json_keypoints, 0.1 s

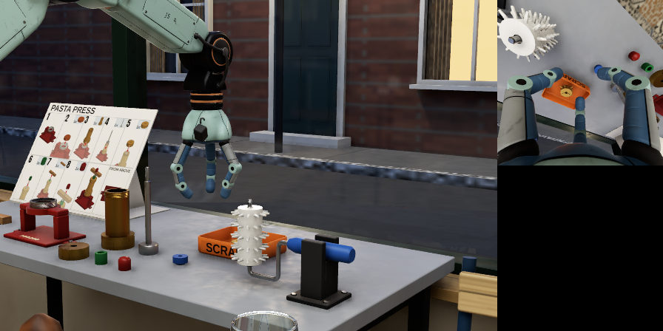R 575 -122 157, 1 -1 -100, 10 99 -1, 60, tips 0 -38 146, 33 19 146, -33 19 146. Base. Camera -563 -803 403, 88 46 -15, 46 -89 0
{"arm": {"points": [573.6, -120.6, 276.7, 570.3, -161.3, 156.9, 578.7, -81.8, 156.4], "thumb": [0.0, -37.9, 146.2], "index": [32.7, 19.2, 146.0], "middle": [-33.1, 19.1, 146.4]}, "base": [0.0, 0.0, 0.000]}

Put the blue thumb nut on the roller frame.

{"arm": {"points": [584.2, -70.0, 244.7, 588.1, -109.2, 124.5, 583.2, -29.3, 124.9], "thumb": [0.0, -37.8, 146.2], "index": [32.8, 19.1, 146.0], "middle": [-33.1, 19.3, 146.4]}, "base": [-0.1, 0.0, 0.000]}
